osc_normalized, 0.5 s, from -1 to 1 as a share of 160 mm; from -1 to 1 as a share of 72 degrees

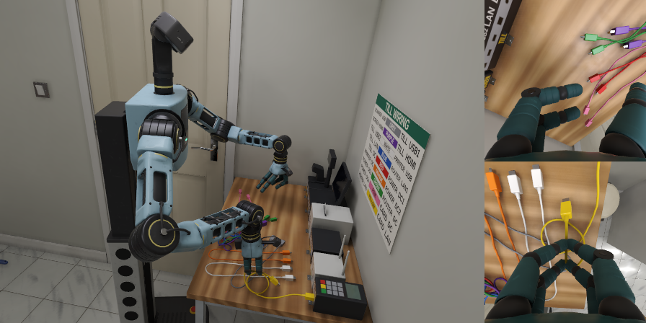R 362 -285 74, 15 -2 -99, -17 -99 0, 0, tips 19 -2 130, 19 8 131, -19 5 132, -19 -4 132. L 523 186 118, 0 0 -100, -93 -37 0, 63, tips 18 92 115, 19 13 111, -19 13 111, -19 92 115. Base. Camera 216 -1018 798, 10 91 -41, 99 -8 6

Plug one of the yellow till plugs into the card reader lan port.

[0.170, -0.027, -0.071, 0.005, 0.007, -0.009, 1.00, 0.000, 0.000, 0.000, 0.000, 0.000, 0.000, 0.000, 0.000, 0.000, 0.000, 0.000, 0.000, 0.000, 0.000, 0.000, 0.000, 0.000, 0.000, -0.12, 0.000, 0.000, 0.000, 0.000, 0.000, 0.000, 0.000, 0.000, 0.000, 0.000, 0.000, 0.000, 0.000, 0.000, 0.000]
